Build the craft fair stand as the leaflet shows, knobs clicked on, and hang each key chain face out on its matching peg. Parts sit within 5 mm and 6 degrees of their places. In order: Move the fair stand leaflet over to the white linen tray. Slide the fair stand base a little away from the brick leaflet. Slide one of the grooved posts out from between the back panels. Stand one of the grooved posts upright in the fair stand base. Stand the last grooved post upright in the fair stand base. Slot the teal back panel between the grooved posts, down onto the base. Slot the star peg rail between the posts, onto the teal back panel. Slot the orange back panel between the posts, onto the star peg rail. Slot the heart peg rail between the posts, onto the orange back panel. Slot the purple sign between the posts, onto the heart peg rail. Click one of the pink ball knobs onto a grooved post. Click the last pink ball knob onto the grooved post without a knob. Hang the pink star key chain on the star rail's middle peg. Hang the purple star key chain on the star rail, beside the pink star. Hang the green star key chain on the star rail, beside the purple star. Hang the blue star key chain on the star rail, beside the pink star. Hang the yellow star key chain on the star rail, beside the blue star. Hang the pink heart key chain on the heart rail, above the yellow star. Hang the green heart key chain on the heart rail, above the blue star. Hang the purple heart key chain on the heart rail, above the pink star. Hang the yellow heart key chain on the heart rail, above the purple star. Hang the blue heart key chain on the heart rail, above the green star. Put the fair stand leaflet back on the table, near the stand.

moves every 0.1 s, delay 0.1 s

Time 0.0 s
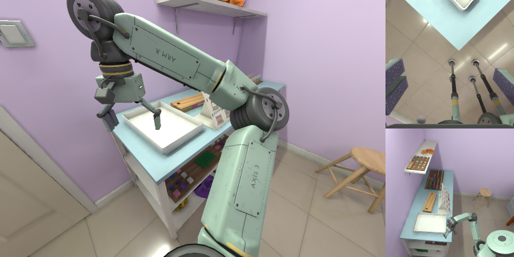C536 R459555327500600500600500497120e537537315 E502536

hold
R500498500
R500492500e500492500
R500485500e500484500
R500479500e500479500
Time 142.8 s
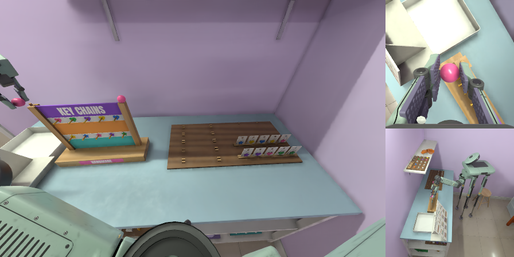C541 R349553350461590520546500589029e415543269 E479542

R500500516
hold
hold
hold
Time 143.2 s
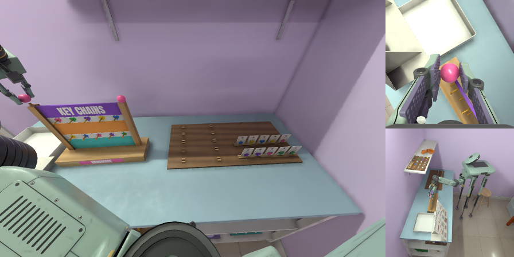C541 R349553355460589520545500589029e419542277 E479542

hold
hold
R501505501
R502509500
R501510500
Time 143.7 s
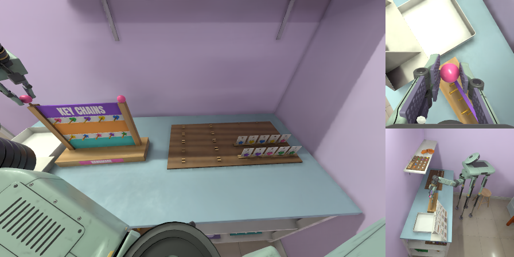C541 R349555355460589520545500589029e418543277 E479542

R500507500
R500508500
R500507500
R500505500
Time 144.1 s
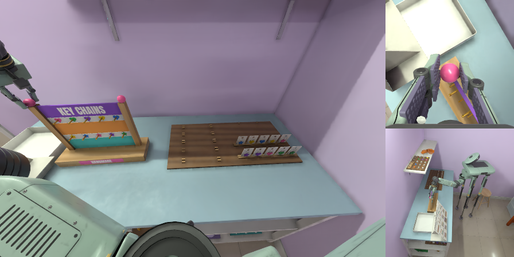C541 R349558355459589520545500589029e416545274 E479542

hold
R500503501
R500500501
R500498501
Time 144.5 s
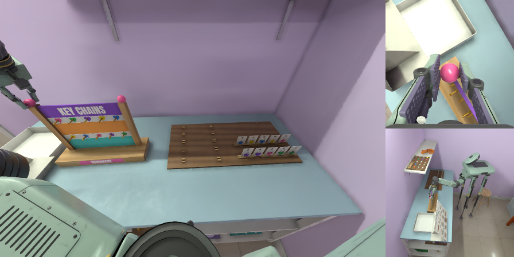C541 R349558355459589520545500589029e416545274 E479542

R500496500
R500496500
hold
hold
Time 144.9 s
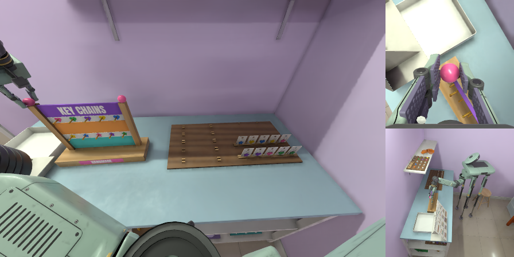C541 R349557355460589520545500589029e417544275 E479542

hold
R500501499
R500503500501500500514
R500503500
R501501500
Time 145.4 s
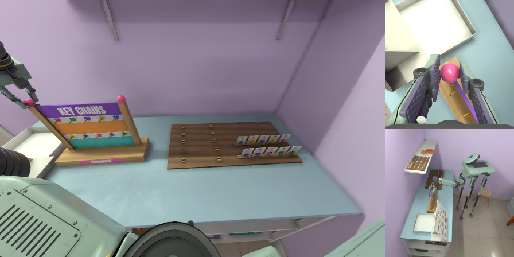C541 R349558355460589521545500589031e416545274 E479542

hold
hold
hold
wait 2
R501488500
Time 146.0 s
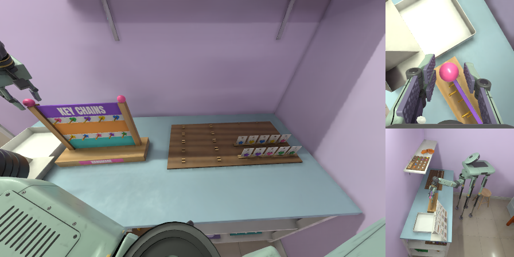C541 R349558355460589521545500589043e416545274 E479542

R503476500500500500510
R516477501501502501500
R530485501502504502500
R544488500503505502500
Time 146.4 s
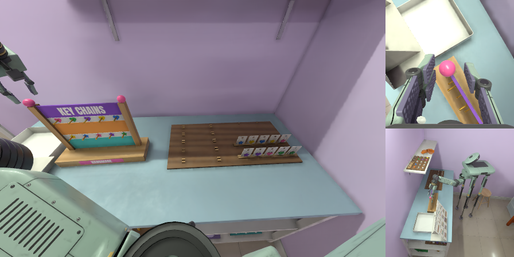C541 R352551355460589522546499589046e418541275 E479542

R557487500504506503500
R563489501504507503500e493501471
R565492501504508502500e495503479
R566495501505508502500
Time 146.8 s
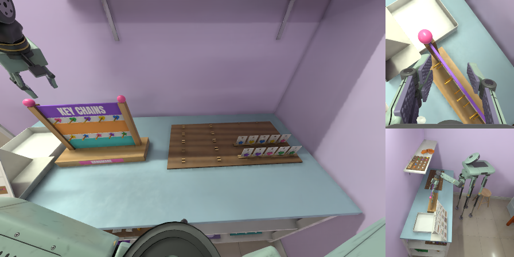C541 R379545356457585532555497583053e414541259 E479542

R565497501505507502500
R565499501504507501500
R567502501504508502500
R565506501504508502500e499501500
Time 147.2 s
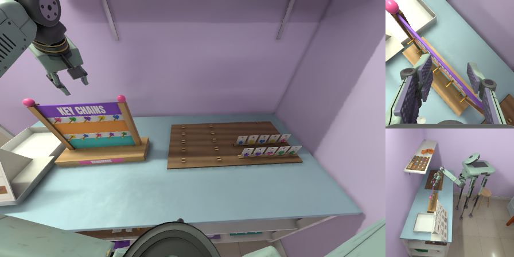C541 R404543356458581541563493577053e413540255 E479542

R566508501505508502500e500501505
R564510502505507502500e501500508
R564512502504507502500
R565515501504508502500
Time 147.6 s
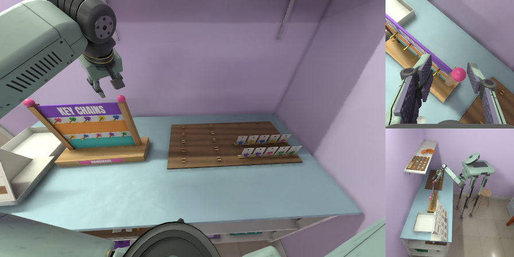C541 R432547356459575552572491569053e414540256 E479542

R564517501504508502500
R564518501504508502500
R563518501504507502500e509499534
R563517501505507502500e511504544
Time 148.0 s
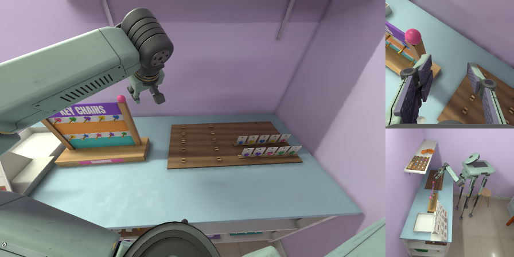C541 R464555357463569562580490559053e418536268 E479542

R564518502505508502500e518496542
R563517501504508503500e523497546
R564517500504507503500e529498550
R564518502504507502500e536493546
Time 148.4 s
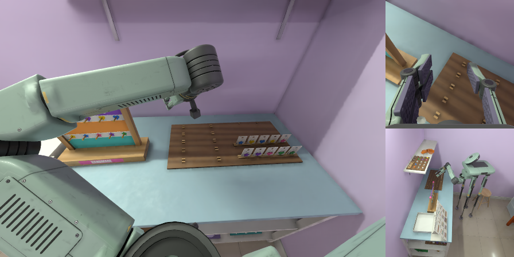C541 R492562357467563571587490549053e429535288 E479542

R563518502504508502500e540499548
R563517500504508503500e545500547
R564518500505508503500e551495540
R562517501505507502500e553503540
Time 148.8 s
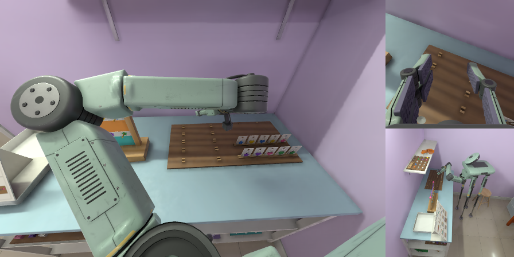C541 R516569358472557577591491540053e443534304 E479542

R562517501504507502500e555510539
R562518501504508503500e557506529
R564517500505508503500e559502521
R563516500505508502500e559504516
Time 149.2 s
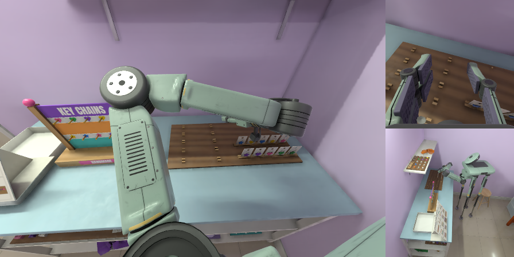C541 R547578358478550584596493529053e475535321 E479542

R563517501504508502500e558507513
R564518502504508502500e558510509
R564518501504508503500e558513506
R562517501504508503500e554515502
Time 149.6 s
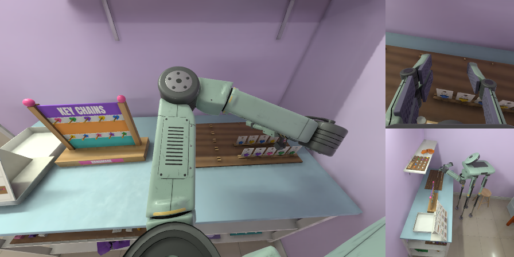C541 R575585358486543589598495518053e502539326 E479542

R562517501505508502500e552516498
R563519503504508502500e552519495
R562521504504507502500e550521493
R555525507503505502500e546519490
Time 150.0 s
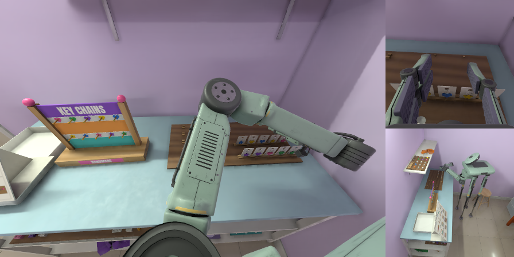C541 R599592358492537593600498509053e520545324 E479542

R549527510501504501500e540520489
R536523511
R522517509
R510509506
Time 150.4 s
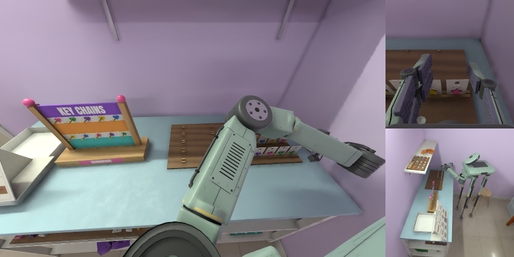C541 R620603361496534594600500504053e538554320 E479542

R502503503500501500500
hold
R499500501
R500502501
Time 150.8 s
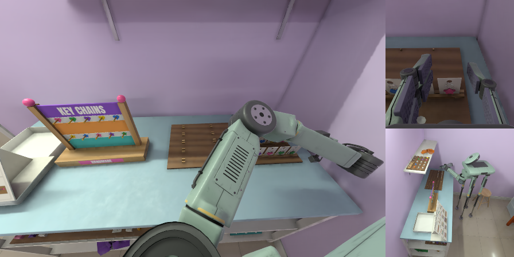C541 R623605363497534594600500503053e540556319 E479542

R499513503
R499523505
R500522505
R500515505
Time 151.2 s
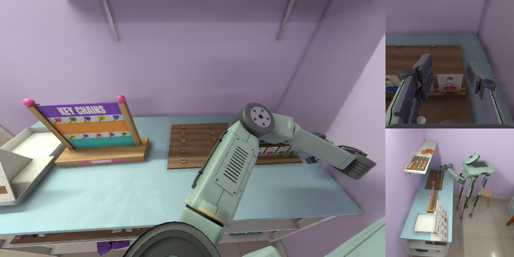C541 R623610364497534594600500503053e541559320 E479542

R499508505
R499504505
R500502503
hold
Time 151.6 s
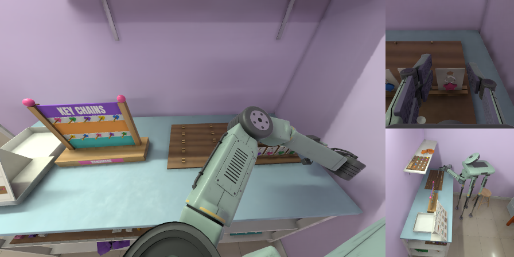C541 R623615366497534594600500503053e541561320 E479542

hold
R500500500500500500490
R500500500
hold
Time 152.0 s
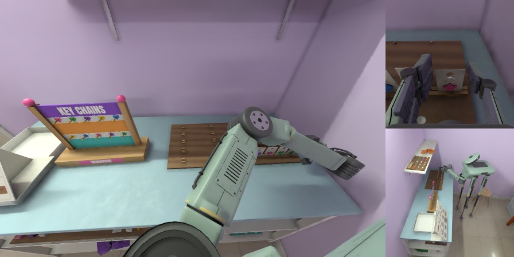C541 R623615366497534594600500503051e541562320 E479542

hold
hold
hold
R500500500500500500496
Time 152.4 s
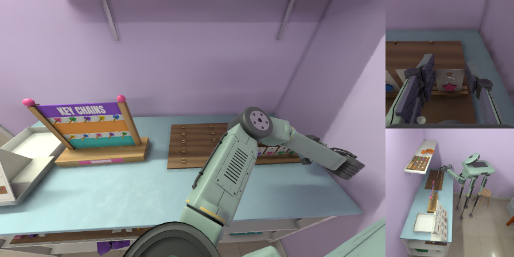C541 R623615366497534594600500503046e541562320 E479542

R500497500
R500491500
R500482500
R500474500
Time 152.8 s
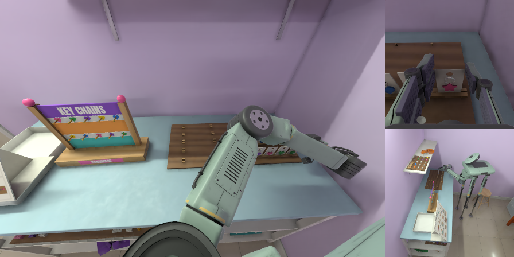C541 R623612366497534594600500503045e541561320 E479542

R500466500
R499459500
R500459500
R500471500
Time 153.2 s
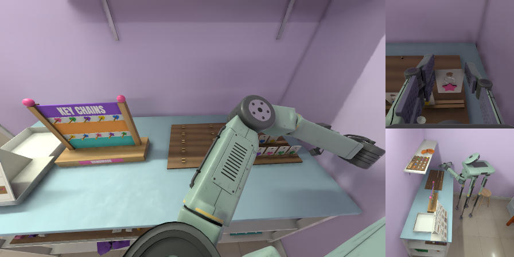C541 R623596366497534594600500503045e538552319 E479542

R500483500
R500493501
hold
hold
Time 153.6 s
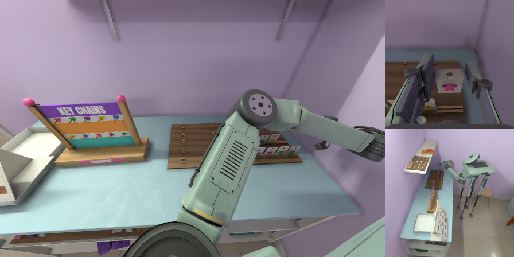C541 R623590366497534594600500503045e537548318 E479542

hold
B499502498
B495507493
B489514486
B483522479
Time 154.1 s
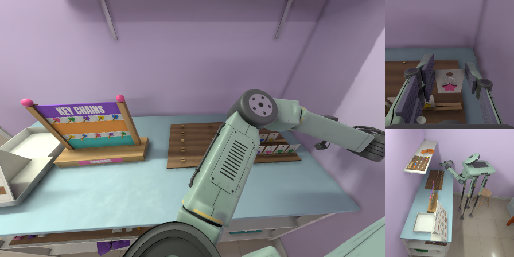C541 R623590366497534594600500503045e537548319 E479542

B478528472
B475533467
B473537463
B471540460
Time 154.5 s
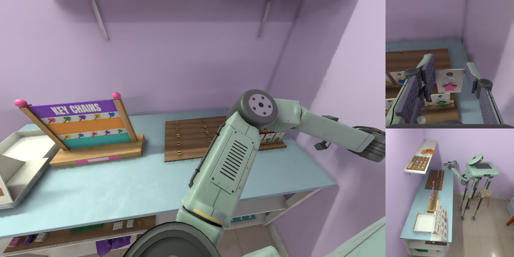C541 R623590366497534594600500503045e536548320 E479542

B470540460
B471538462
B472536463
B475533467
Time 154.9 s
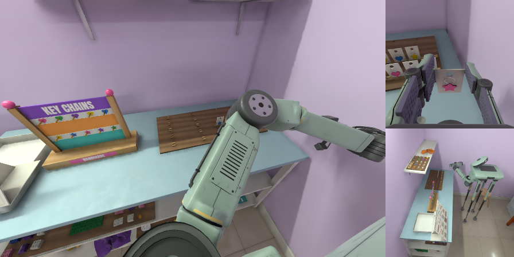C541 R623590366497534594600500503045e537548321 E479542

B479528472
B484522478
B489515484
B494507493
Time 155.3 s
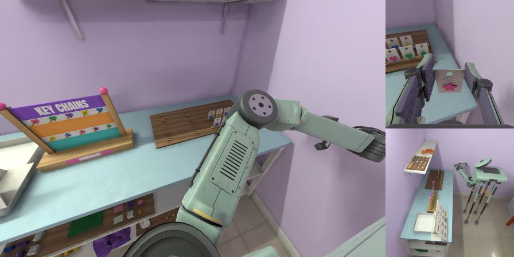C541 R623590366497534594600500503045e537548319 E479542

hold
hold
hold
hold
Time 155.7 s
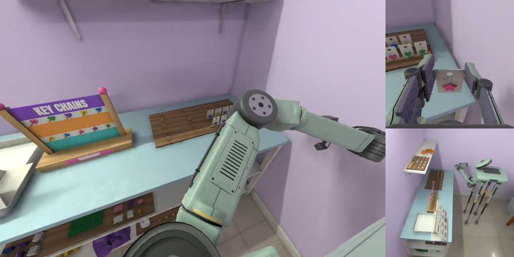C541 R623590366497534594600500503045e537548318 E479542

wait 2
R498500500
R486500498497500499500
R470501495493500499500
R455502492489499499500e455491516
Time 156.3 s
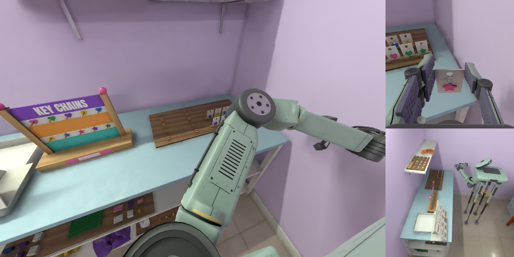C541 R620590366497536593600500503045e534547319 E479542

R444503491487499498500e443499521
R438502491486499498500e437500518
R437502492486498499500e437496511
R437503492487498499500e437496505
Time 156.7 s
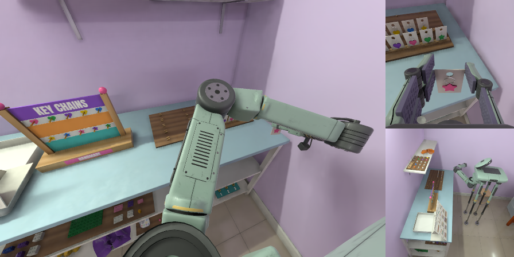C541 R597591362499552586600497503045e510544327 E479542

R437503492487498499500e435498500
R436503492487498500500e434502496
R435503492488498500500
R435504493489498500500
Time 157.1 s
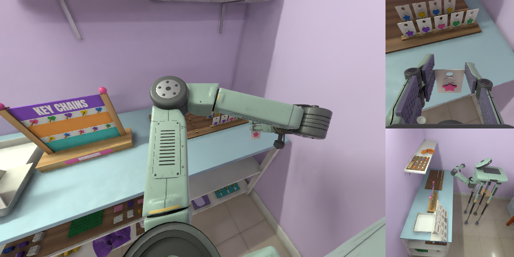C541 R570592358498567574600496506045e482544327 E479542

R437504494489498500500
R437504494490498500500e438513477
R437504495492498501500e440515473
R435504495493498501500e442516467
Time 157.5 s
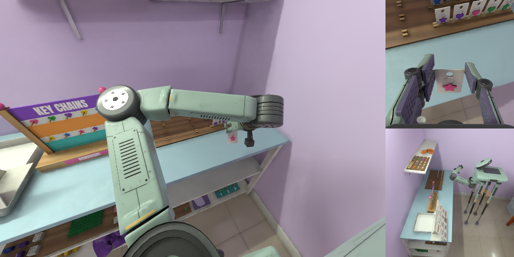C541 R542593356497577563600496509045e453547319 E479542

R437503495494498501500e446510460
R436503496495498501500e450508453
R436503496496497502500e453513452
R436504496498497502500
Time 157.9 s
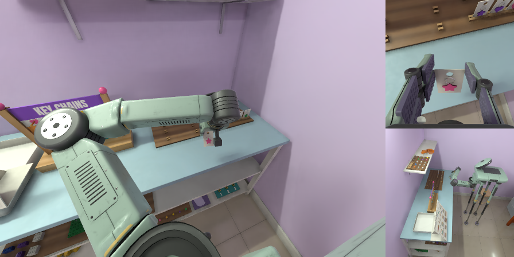C541 R514595354495582556599498511045e429553302 E479542

R437504496499497502500
R437503496500497502500
R436503496502497503500
R436503496504497503500e478525443
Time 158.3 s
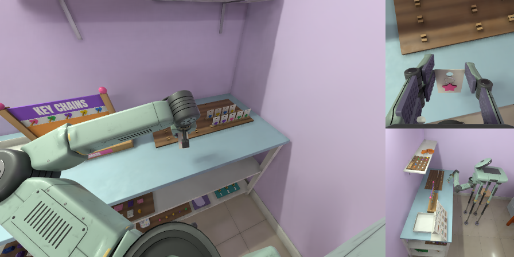C541 R486596352491583555599501515045e412561278 E479542

R436503495505497503500e483528442
R438503495506497503500e489527443
R436503495507496503500
R437502494508496503500
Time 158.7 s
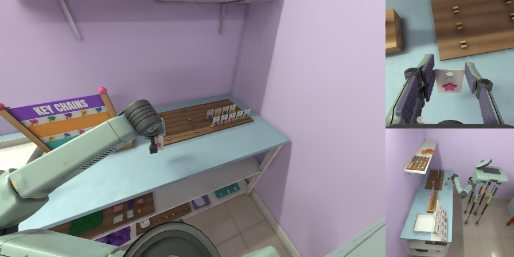C541 R458597350486579560598503519045e404573253 E479542

R436502493509496503500
R438502493510496503500e508533451
R437502493511496503500e512535456
R438502492512496503500e515535459
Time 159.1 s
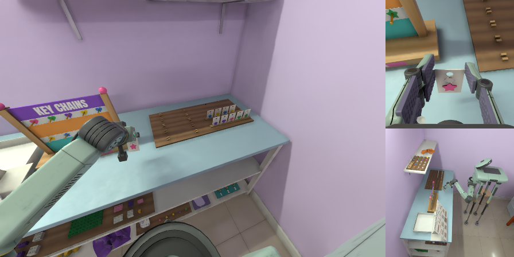C541 R427599347478568570597504526045e407590224 E479542

R437501491513496503500e518537463
R437501490513496503500e519535469
R439501491513496503500e518532477
R439501494514496503500e516530485
